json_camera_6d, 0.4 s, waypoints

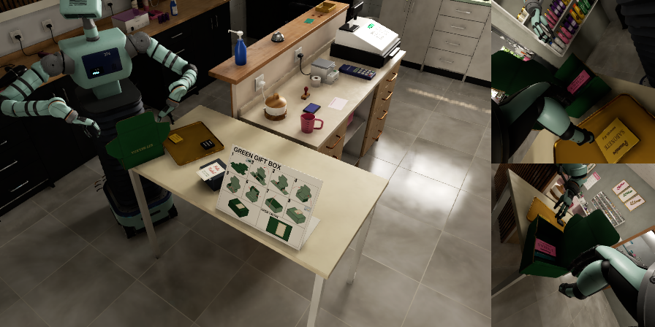R -732 -137 1835, 19 80 57, 98 -13 -15, 26, tips 13 20 105, 18 59 105, 3 58 105. L -415 -199 1986, 6 79 61, 77 -43 48, 64, tips 13 -1 105, 17 -78 106, 4 -77 105. Base. Camera 2113, -2 -76 -65
{"right": {"position": [-0.732, -0.137, 1.835], "rotation": [0.050, -0.585, 0.809, 0.980, -0.127, -0.152], "gripper": 0.026, "thumb": [0.013, 0.020, 0.105], "index": [0.018, 0.059, 0.105], "middle": [0.003, 0.058, 0.105]}, "left": {"position": [-0.415, -0.199, 1.986], "rotation": [-0.638, -0.444, 0.629, 0.768, -0.427, 0.477], "gripper": 0.064, "thumb": [0.013, -0.001, 0.105], "index": [0.017, -0.078, 0.106], "middle": [0.004, -0.077, 0.105]}, "base": [0.000, 0.000, 0.000]}

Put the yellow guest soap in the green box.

{"right": {"position": [-0.732, -0.137, 1.835], "rotation": [0.050, -0.586, 0.809, 0.980, -0.126, -0.152], "gripper": 0.026, "thumb": [0.012, 0.020, 0.105], "index": [0.018, 0.058, 0.105], "middle": [0.004, 0.058, 0.105]}, "left": {"position": [-0.381, -0.182, 2.028], "rotation": [-0.665, -0.477, 0.576, 0.747, -0.446, 0.493], "gripper": 0.063, "thumb": [0.013, -0.002, 0.105], "index": [0.017, -0.077, 0.106], "middle": [0.004, -0.077, 0.105]}, "base": [0.000, 0.000, 0.000]}
